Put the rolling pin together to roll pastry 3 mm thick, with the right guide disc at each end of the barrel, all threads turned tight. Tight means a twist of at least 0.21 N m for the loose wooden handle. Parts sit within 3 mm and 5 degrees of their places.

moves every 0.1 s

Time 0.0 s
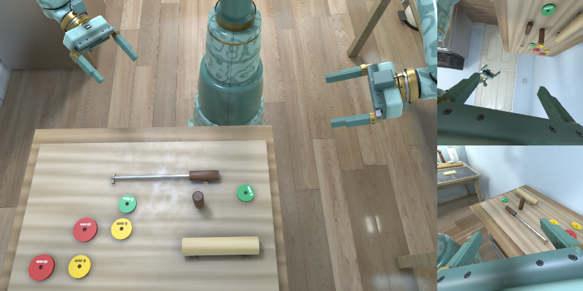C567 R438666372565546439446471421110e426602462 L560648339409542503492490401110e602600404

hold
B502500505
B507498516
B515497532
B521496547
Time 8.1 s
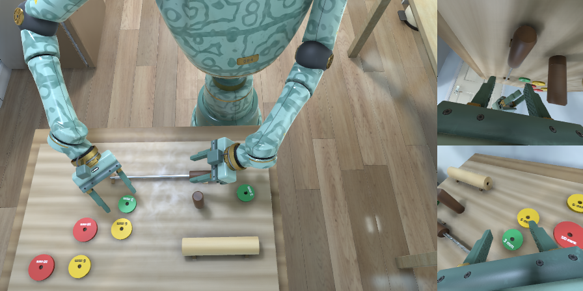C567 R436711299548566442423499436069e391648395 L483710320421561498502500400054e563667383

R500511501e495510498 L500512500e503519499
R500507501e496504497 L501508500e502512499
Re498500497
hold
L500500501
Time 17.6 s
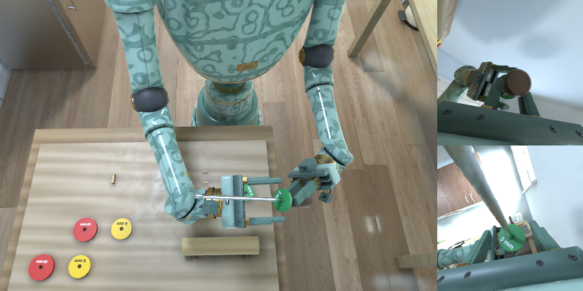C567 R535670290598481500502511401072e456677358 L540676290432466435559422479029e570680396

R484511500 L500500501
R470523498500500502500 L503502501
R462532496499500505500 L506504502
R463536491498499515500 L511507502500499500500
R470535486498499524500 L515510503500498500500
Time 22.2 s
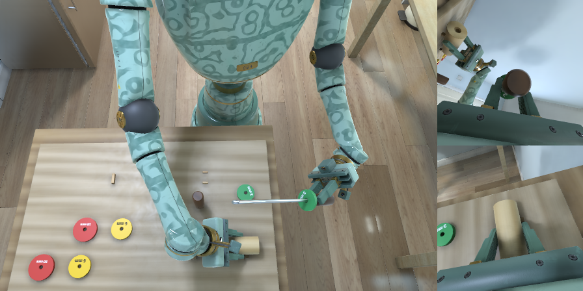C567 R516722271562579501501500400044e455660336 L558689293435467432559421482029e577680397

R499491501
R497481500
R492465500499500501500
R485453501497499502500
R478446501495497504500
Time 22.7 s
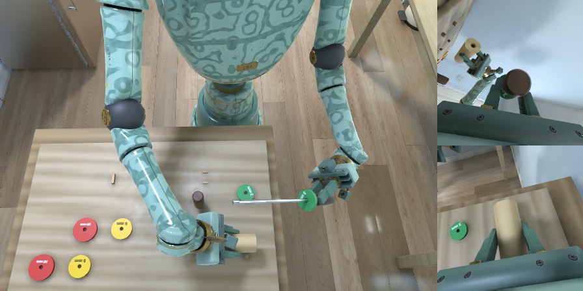C567 R512710271561580499501498400044e447660337 L558689293435467432559421482029e577680397

R473445501492495506500
R470446501490494507500
R468447502488494509500
R466447502486493510500
R466446503485492511500
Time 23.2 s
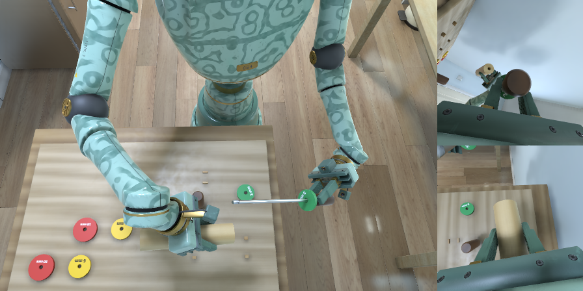C567 R497683272550586488512480403044e428653336 L558689293435467432559421482029e577680397

R466446503484492512500e472477497 L499499500
R467446503483491514500 L497499499
R470445504481490515500 L492500497
R474444505480490515500 L487501494
R485452508480491515500 L482503491
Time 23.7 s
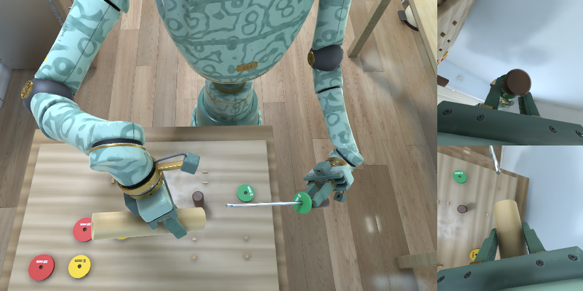C567 R481655274532589466535456417044e414639335 L555689292435467432559421482029e576680395

R497462508482492514500e497485495 L480503490
R507480507488494509500 L486502493
R512495504 L494501497
R509502502499499501500
R504500501 L499499500
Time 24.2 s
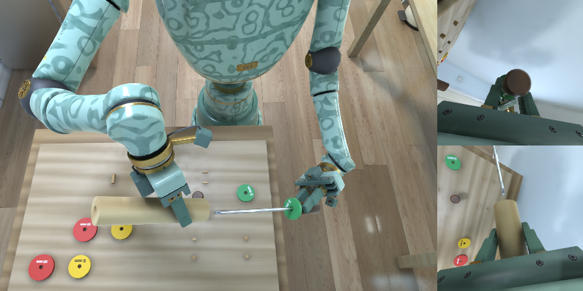C567 R483647277524585453548448429044e415636333 L549691289435467432559421482029e573678391

hold
hold
R501501501
R503503500499500501500
R506505500
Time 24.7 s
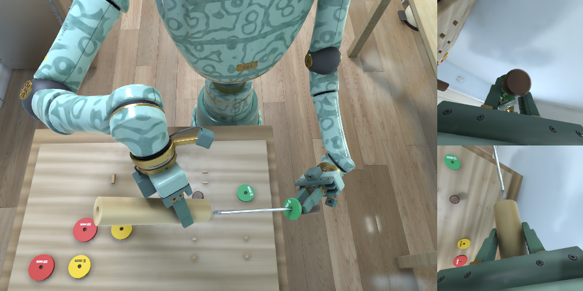C567 R484648277523585453548448429044e416637332 L549690288435467432559421482029e573678391

R509506500499500502500
R509506500
R509506501
R508506502
R508505502
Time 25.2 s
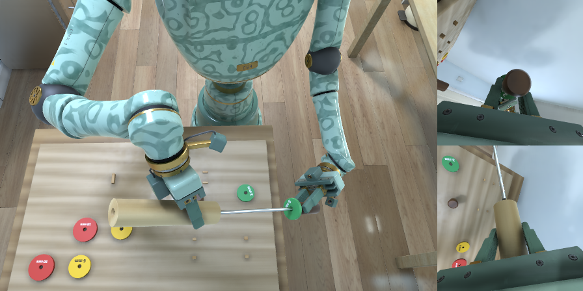C567 R489651277522585452549448430044e419639331 L549691288435467432559421482029e573678391

R506503502
R505502501
hold
hold
hold
R505502502
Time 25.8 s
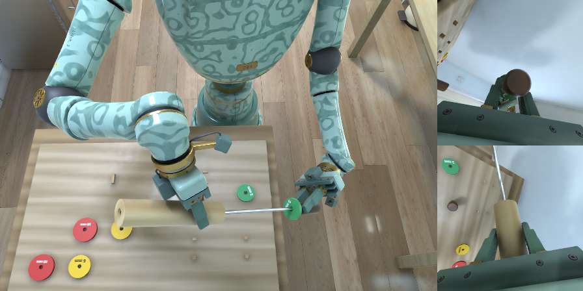C567 R491653277522585452549448430044e421640331 L549691288435467432559421482029e573678391

R512507503
R523515505
R531522506
R537526507e529521500
R539527508
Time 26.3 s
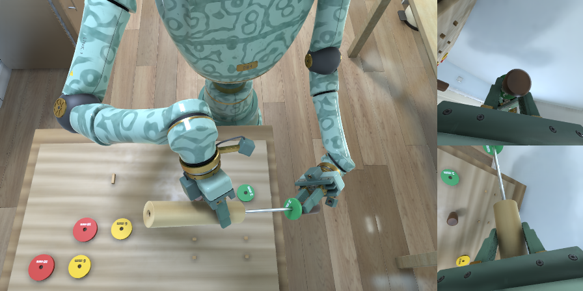C567 R503662279522585453549448430044e431646330 L549691288435467431559421482029e573678391

R539527508499500500500
R539527508
R539526508
R538526508
R534523507
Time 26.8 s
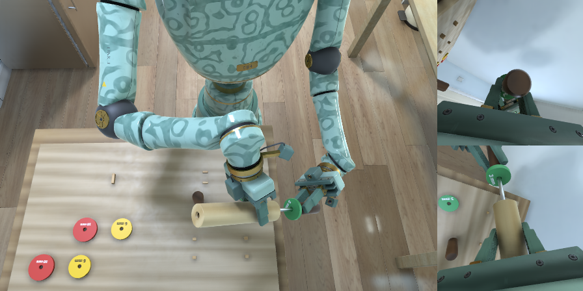C567 R521675282522585452549448430044e447654331 L549691288435467431559421482029e573678391

R528519506
R519512504
R511508503500500500534
R504503501
R501501501
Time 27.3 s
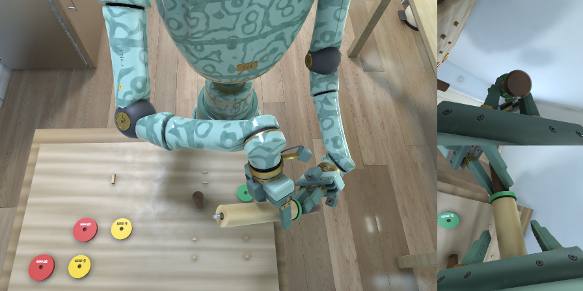C567 R532683284521585452549448430078e455656333 L549691288435468431558421482029e573678391

hold
hold
hold
R499493506e501505504
R498487514e504512510
R494486530500500499500e506525523 L500498501
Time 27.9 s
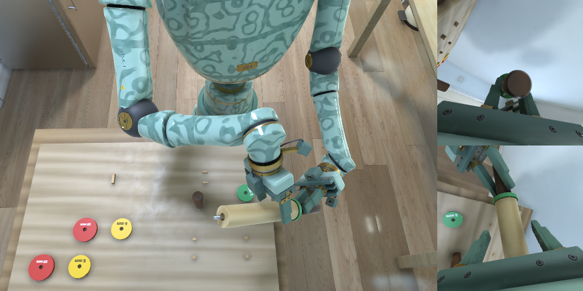C567 R532679288522585452549448430078e456659335 L549691288435468431558421482029e573678391

R488489544501502497500e508537538
R483502552503507493500e508548558
R480516551506512488500e505549574
R481528544509516484500e498541579 L500498503
R483532536510518481497e493529578 L500497504498500502500
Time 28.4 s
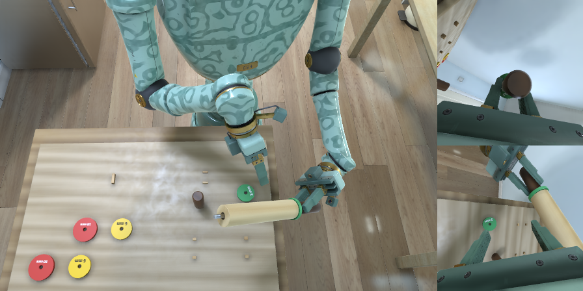C567 R523685312531584456524448418078e457680365 L549691289435468432558421482029e573678391

R487532527510519480500e495519573 L500497505497500503500
R490530519510519480500e500512568 L500496506497501503500
R493529511510520480500e509505562 L500496508496501503500
R496527506509520480500e509500551 L500496509495501503500
R498524500509519480496e504498535 L500495509495501504500
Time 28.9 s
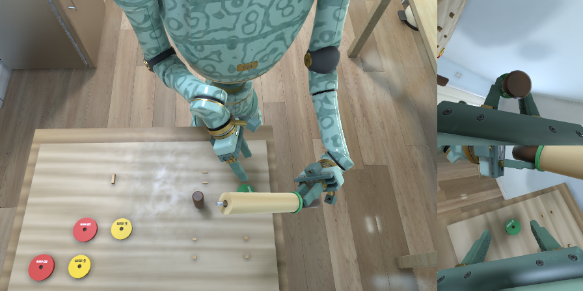C567 R519699319545579457481462410075e459685398 L549689292435461435561422486029e573678392

R499522495509519480494e494499519 L500495509495501504500
R501521490510519479500e494499509 L501494509494501504500
R504521485510518480500e495500502 L501494510494501504500
R507522479509517481500e501500495 L501494511494502505500e496499497
R508523476507515484500e502501488 L500496511494502505500e495498496
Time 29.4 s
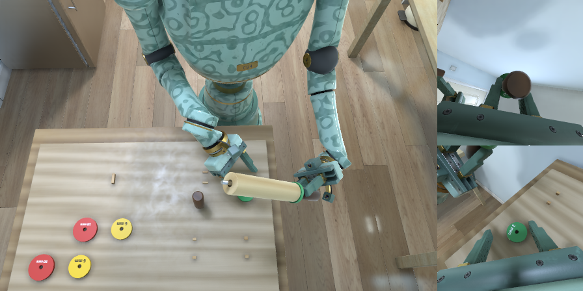C567 R521712311557567453441494420069e457685402 L550687298436450441565425492029e572678392

R506521481504509490500e506501491 L500496507e496499497
R503516489501504496500e505500494 L500497503498501502500
R502508497500501499500
hold
hold
hold
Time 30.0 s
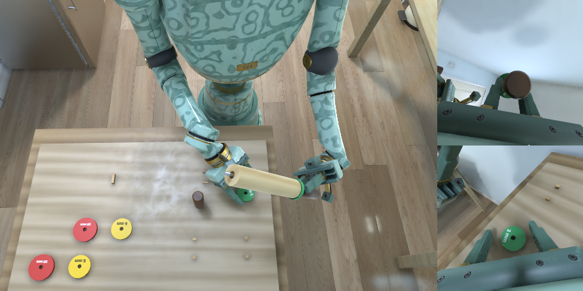C567 R522718307559564451436500423069e459685399 L550687299436448443566426493029e571678391

R500506500
R500511499500499500500
R499512499
R499510500
hold
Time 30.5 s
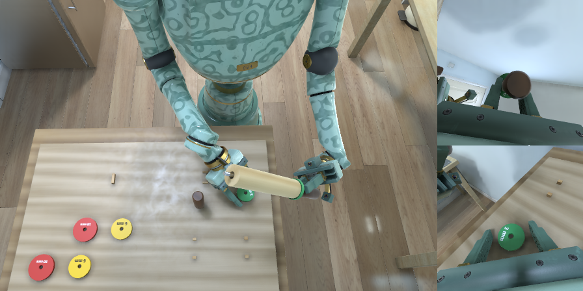C567 R522723306559564452437500423069e458685398 L550687299436448443566426493029e571678391

hold
hold
R500500500500500501460
R500500500500500501460
R500500501500500500460
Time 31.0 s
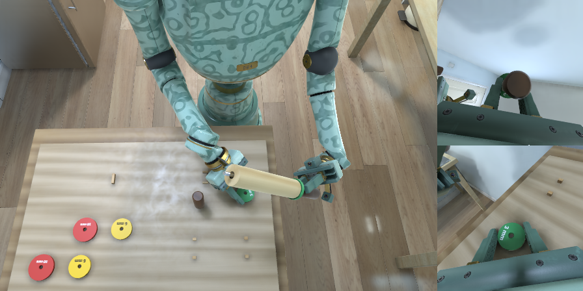C567 R522723307559565452437499423049e458685398 L550687299436448443566426493029e571678391

R500499501500500500490
R500500501500500500490
R500499500500500500490
hold
hold
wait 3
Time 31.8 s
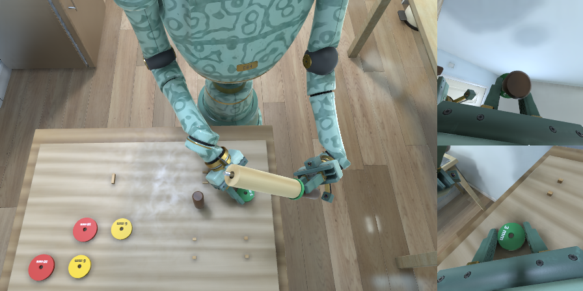C567 R522723307559565452437499423050e458685398 L550687299436448443566426493029e571678391

R500492501
R498481500500500499500
R493465500500499498500
R486453499500498496500e495500500
R479446499498496491500
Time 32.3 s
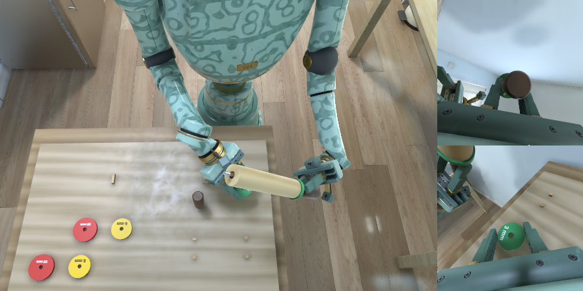C567 R519710307561563452438501422050e458685399 L550687299436448443566426493029e571678391

R473445498497494487500
R469446498496491483500
R466447498496489479500
R463447498495488476500e448491487
R462448497495488475500e456489488
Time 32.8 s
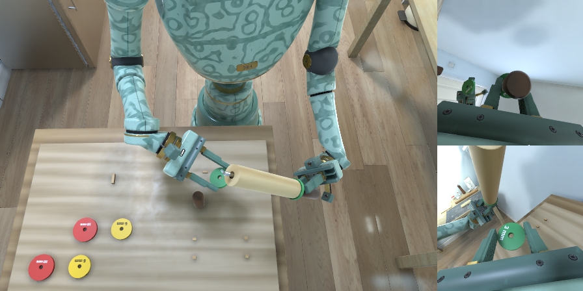C567 R501680306586534462455514412050e436683394 L550687299436448443566426493029e571678391

R462448496495487473500e466489487
R465448495494487473500e476490484
R472448493494489475500e486493479
R481450492495490478500e494496476
R494463492497494485500
